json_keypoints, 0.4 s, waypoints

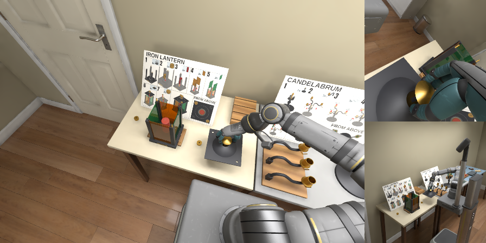R 347 94 158, 0 0 -100, -14 99 0, 23, tips 13 21 104, 21 57 106, 5 56 105. Base. Head 16 56. Camera 8 178 749, 54 15 -83, 28 -96 0
{"arm": {"points": [347.1, 93.7, 278.0, 350.3, 72.6, 158.1, 344.5, 114.9, 158.0], "thumb": [12.7, 21.2, 104.2], "index": [20.9, 56.7, 105.7], "middle": [4.8, 56.4, 105.3]}, "base": [0.0, 0.0, 0.000], "head": [0.280, 0.978]}

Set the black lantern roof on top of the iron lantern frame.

{"arm": {"points": [375.7, 241.7, 371.4, 376.6, 229.3, 251.3, 373.7, 256.8, 251.6], "thumb": [14.7, 40.1, 99.0], "index": [18.5, 44.1, 101.8], "middle": [4.8, 47.9, 102.2]}, "base": [0.1, -0.1, 0.000], "head": [0.279, 0.978]}
